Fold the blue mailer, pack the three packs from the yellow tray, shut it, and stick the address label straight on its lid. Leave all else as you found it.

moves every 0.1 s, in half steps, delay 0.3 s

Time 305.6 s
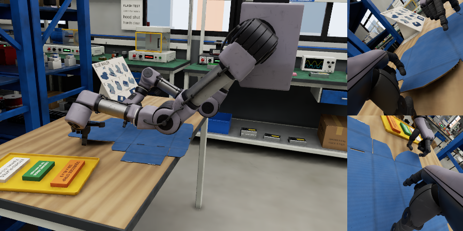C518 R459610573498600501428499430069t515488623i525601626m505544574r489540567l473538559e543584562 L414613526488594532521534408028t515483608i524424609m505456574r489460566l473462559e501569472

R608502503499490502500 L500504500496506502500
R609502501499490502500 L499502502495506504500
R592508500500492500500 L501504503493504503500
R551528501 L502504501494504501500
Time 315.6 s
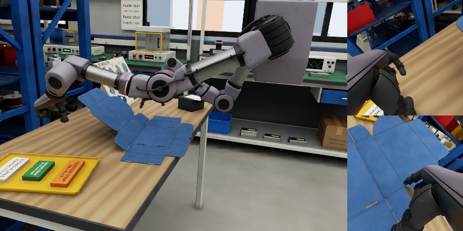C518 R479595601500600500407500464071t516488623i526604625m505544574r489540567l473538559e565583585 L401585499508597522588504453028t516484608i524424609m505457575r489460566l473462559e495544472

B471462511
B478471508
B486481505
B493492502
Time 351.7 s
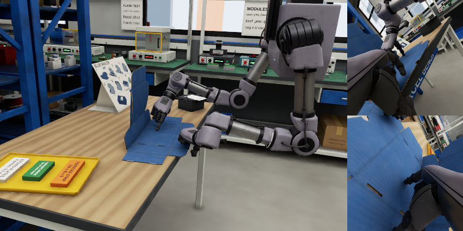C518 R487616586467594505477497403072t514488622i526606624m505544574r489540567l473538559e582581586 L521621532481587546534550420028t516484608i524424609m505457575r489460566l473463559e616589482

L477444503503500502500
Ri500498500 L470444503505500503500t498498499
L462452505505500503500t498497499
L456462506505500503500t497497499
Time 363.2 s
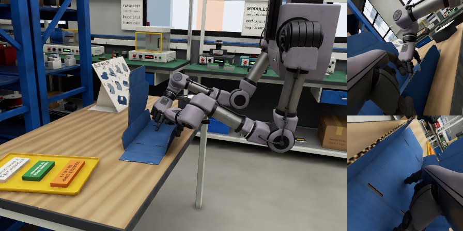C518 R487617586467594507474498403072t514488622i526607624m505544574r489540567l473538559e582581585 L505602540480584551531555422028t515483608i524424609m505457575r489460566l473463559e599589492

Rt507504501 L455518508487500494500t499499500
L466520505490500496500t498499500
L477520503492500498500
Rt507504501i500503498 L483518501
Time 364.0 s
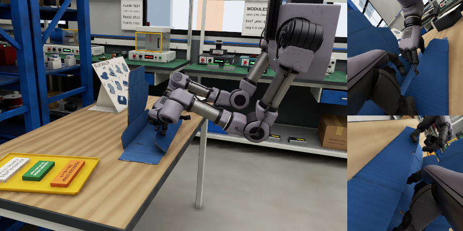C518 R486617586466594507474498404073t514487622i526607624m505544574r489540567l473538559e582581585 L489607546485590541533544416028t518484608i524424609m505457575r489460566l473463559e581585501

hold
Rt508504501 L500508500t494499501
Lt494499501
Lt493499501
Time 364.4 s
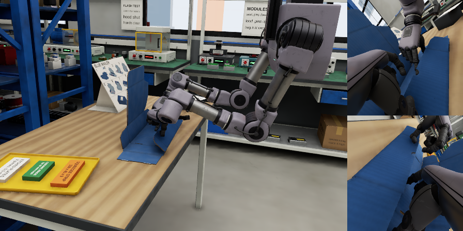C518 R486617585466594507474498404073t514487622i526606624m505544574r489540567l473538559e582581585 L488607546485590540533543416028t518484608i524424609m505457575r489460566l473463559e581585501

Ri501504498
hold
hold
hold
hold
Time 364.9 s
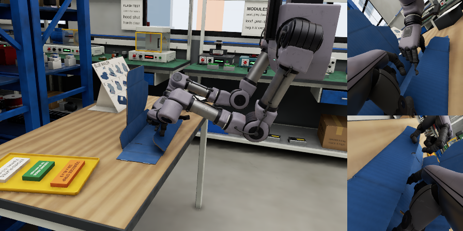C518 R486617585466594507473498404073t515487622i526607624m505544574r489540567l473538559e582581584 L488607546485590540533543416028t516484608i524424609m505457575r489460566l473463559e581585502

hold
hold
Lt494499502
hold
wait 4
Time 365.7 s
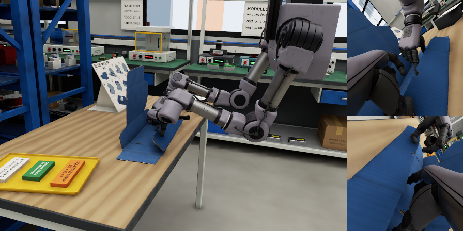C518 R486617586466594507473498404073t515487622i526607624m505544574r489540567l473538559e582581584 L488607547485590540534543416028t515484608i524424609m505457575r489460566l473463559e581585502

hold
Rt508504502
hold
Rt508504501
hold
Ri501506497
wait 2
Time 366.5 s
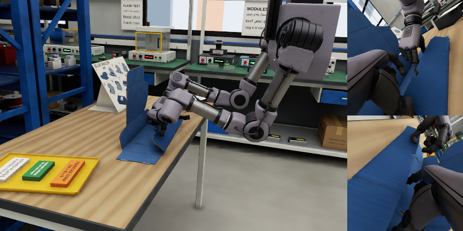C518 R486617585466594507473497404073t515487622i526606624m505544574r489540567l473538559e582581584 L488607546485590540534543416028t515483608i524424609m505457575r489460566l473463559e581585502

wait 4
Rt509504501
Lt495500501
hold
Ri500504498
hold
Lt495499501
hold
Rt508504501
hold
hold
hold
L503506499
L510498499t495498500
L519486500505504503500
L531480495511504505500t497498500
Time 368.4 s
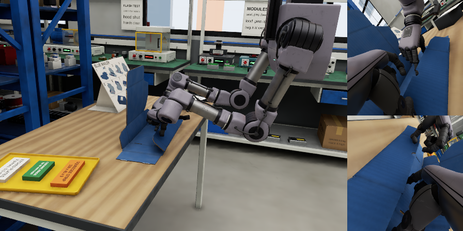C518 R486617586466594507473498404073t515488622i526607624m505544574r489540567l473538559e582581584 L488607547485590540533543416028t515484608i524424609m505457575r489460566l473463559e581585502

L540482489515502507500t500499500
L543488487516502505500
L542492488514502504500t502500500
L536496491t502500500
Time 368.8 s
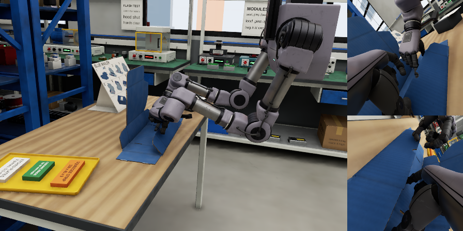C518 R486617586467594507474498404073t516488622i526607624m505544574r489540567l473538559e582581584 L491604547483588544531547417027t511482608i524424609m505457575r489460566l473463559e584586501

L530502493504500500500t503500500
L523504493
Rt507504501i500503498 L521506492500500500500t502500500
L520504494t501501500
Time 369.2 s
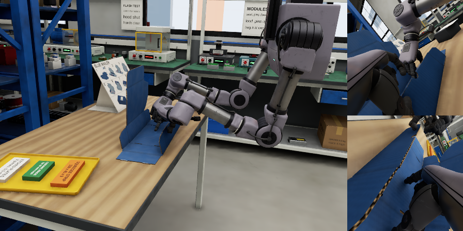C518 R486617586467594507474498404073t516488622i526607624m505544574r489540567l473538559e582581584 L499602545481584551529555422026t513482608i524424609m505457575r489460566l473463559e592588497

L518504494498500499500t500502500
R514530497 L517506496
R514526497 L517508496
L522504495498500499500
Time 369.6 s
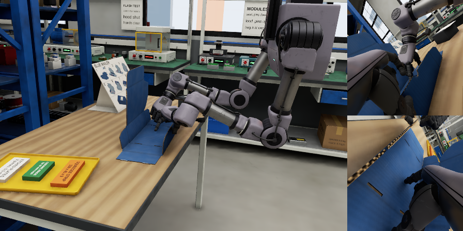C518 R486616586467594507474498404073t516488622i526607624m505544574r489540567l473538559e582581584 L502602544480583552529555422026t516482608i524424609m505457575r489460566l473463559e596589496

L526500492
L519500495
L511502497
hold
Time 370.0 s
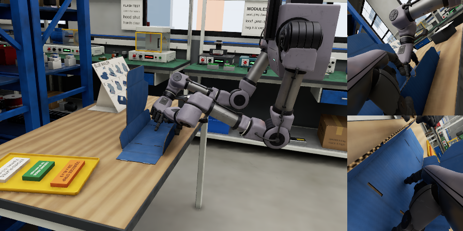C518 R486616586467594507474498403073t516488622i526607624m505544574r489540567l473538559e582581584 L505603544481584551530554422028t515484608i524424609m505457575r489460566l473463559e599589497

Rt506504501
hold
hold
L504502498498500499500
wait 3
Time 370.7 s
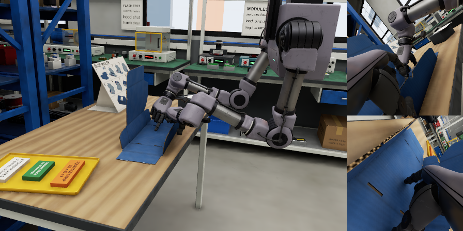C518 R486616586467594507474498403073t515488622i526607624m505544574r489540567l473538559e582581584 L507602544481584551530554421028t515484608i524424609m505457575r489460566l473463559e601589497

hold
hold
hold
hold
hold
hold
hold
Rt506504501
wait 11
Rt505504501
hold
hold
R507496507495484504500t502512504i500499501 L511486471t500501500i500498500
R505466519495468511500t500514503i499493502 L513468440496498500500t500505505i500495505
R502438534496458526500t499515500i499489502 L499456413488504500500t500508509i501492509
R500426547499456537500t498510495i499488501 L473450406480512497500t500510513i501490513
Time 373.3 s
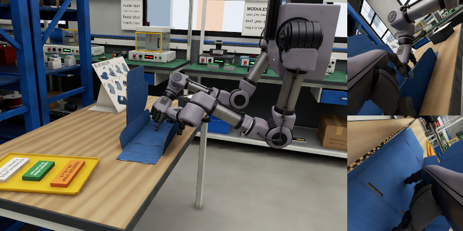C518 R486616586466594507475498403072t515488622i526607624m505544574r489540567l473538559e582581584 L507602543481584550530554421028t515484608i524424609m505457575r489460566l473463559e600589497

R495444553502458543500t499507492i499489500 L438460422470524496500t500509511i501491511
R487468555503462544500t500507489i499490495 L411480450461534499500t500510507i501491507
R464482562506462544500t500509488i499490491 L398498491455536508500t500510503i501490503
R441488562508462540500t500504493i499490486 L401512531456532518500t500511501i501490501
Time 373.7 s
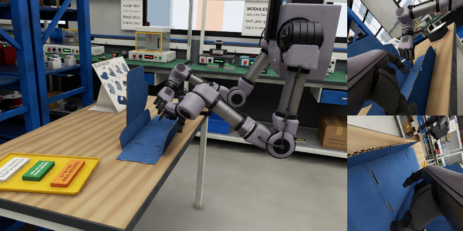C518 R486604593448585493506496400048t515506622i525594626m505544574r489540567l473538559e581581597 L505593524484590541526544414043t515493620i524413621m505457575r489460566l473463559e594589476

R434490554508464533500t500504495i500493490 L417522566461526530500t500511499i501490499
R438490540506470525500i500496493 L436528581464520539500
R463494522503482514500t501505499i500496500r500500499 L469520558478512529500t500504499
Rt501514497i499487497m500500497r500500497l500500498 L492506521490504513500
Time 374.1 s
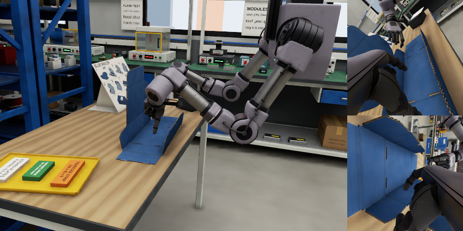C518 R477599605428567479533507406032t515515610i524580614m505544574r489540567l473538559e578577613 L484593523483597516501516401063t515506625i525399626m505457575r489460566l473463559e565582485

Rt500500499i500499499m500499500r500500499l500499500
Rt499496500m500500501r500500501
Rl500500501 L501502503
R499500502r500500501
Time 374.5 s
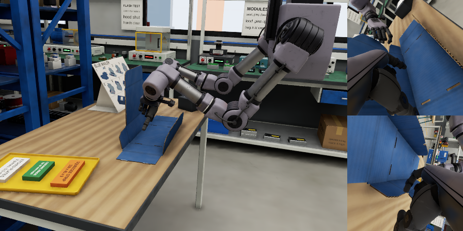C518 R470598608425561472543512410019t516523608i523571610m505544573r489540565l473538559e569569617 L477596532468595505492502400071t515512623i526395625m505457575r489460566l473463559e562577505

Rt500499500 L501502503
R497500501 L498500503
hold
R499500502
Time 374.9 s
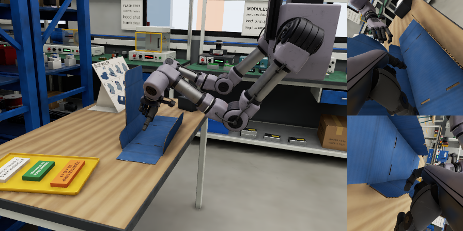C518 R470598608425561473543512410028t515516608i524576610m505544575r489540566l473538559e569569617 L477596532468595505492502400071t515512623i526395625m505457575r489460566l473463559e562577505

L500502500
hold
B501502498
B503510490
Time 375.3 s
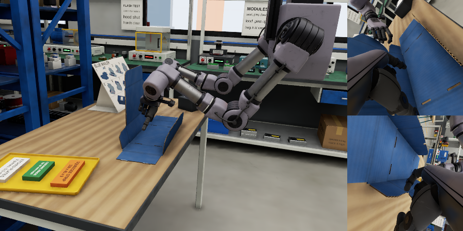C518 R470598609425561473543512410029t515516608i524576610m505544575r489540566l473538559e569569617 L477596533468595505492502400071t515512623i526395625m505457575r489460566l473463559e562577506

B505520481
B505523479
B503515487
hold
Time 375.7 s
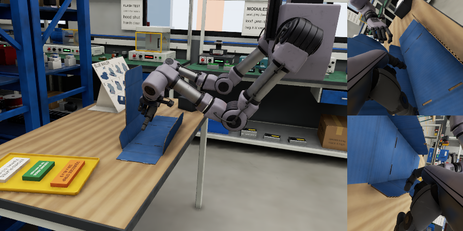C518 R470598610425561474541512409029t515516608i524576610m505544575r489540566l473538559e569569616 L476597534468595506490502401071t515512623i526395625m505457575r489460566l473463559e561577505

hold
hold
hold
hold
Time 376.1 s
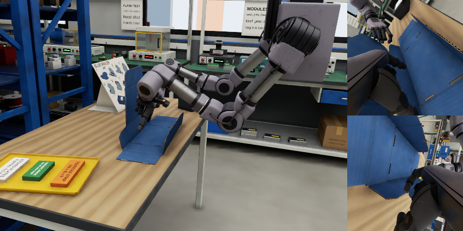C518 R470598609424561476538512408029t515516608i524576610m505544575r489540566l473538559e570569612 L473597533468595506487502401071t515512623i526395625m505457575r489460566l473463559e557577501

hold
hold
hold
R501530498 L501532498
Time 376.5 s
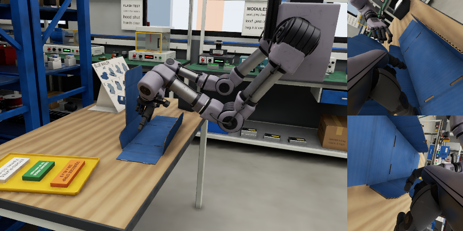C518 R470598609424561476538512408029t515516608i524576610m505544575r489540566l473538559e570569613 L474597533468595506487502401071t515512623i526395625m505457575r489460566l473463559e557577501

R501558498 L501564498
R504572498500502500500 L502574497
R503566499 L502558497502498501500
R502540501 L501532498
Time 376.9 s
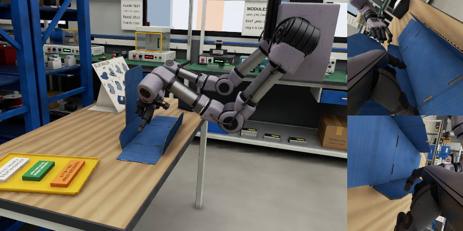C518 R470602609424561476538512408029t515516608i524576610m505544575r489540566l473538559e570569612 L474601533469595506487502401071t515512623i526395625m505457575r489460566l473463559e558577501

R500514500 L500512500
hold
hold
hold
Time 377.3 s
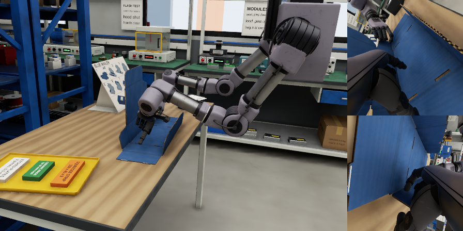C518 R471613608424560477537512408029t515516608i524576610m505544575r489540566l473538559e570570611 L474611532468595507488503401071t515512623i526395625m505457575r489460566l473463559e561579499

hold
L500498500
R501500498
L498498499
hold
R500498500
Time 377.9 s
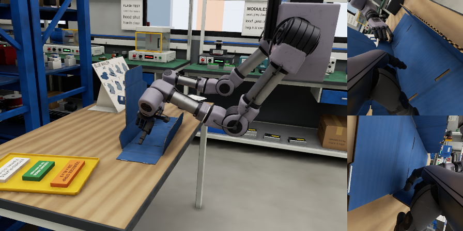C518 R471613608424561477537512408029t515516608i524576610m505544575r489540566l473538559e570570611 L474611532468595507488503401071t515512623i526395625m505457575r489460566l473463559e561579499

hold
R501500498 L504510500
R502500497 L508526502500502500500
R502498482 L510534504
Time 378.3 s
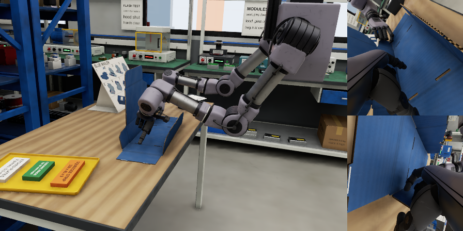C518 R471613608424561477537512408029t515516608i524576610m505544575r489540566l473538559e570570611 L474611532468595507488503401071t515512623i526395625m505457575r489460566l473463559e561579499

R499498464 L506530501
R509498459499500497500 L503522499
R531494472496502495500 L504522498
R544492485489506491500 L506524499
